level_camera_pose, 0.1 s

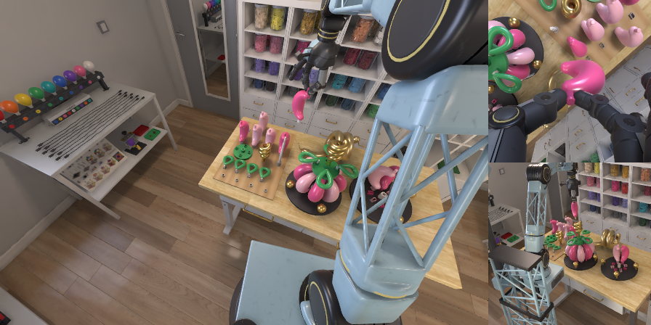R 263 408 689, -2 100 5, -31 -5 95, 6, tips 0 -15 175, 30 97 176, 0 14 177, -30 95 176. Base. Camera 848, 0 79 61, 100 0 0
R566602422498600505469495595006t500500500i500500500m500500500r500500500 B500500500

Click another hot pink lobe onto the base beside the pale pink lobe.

R581601415498600504462495593000t500518492m500473486
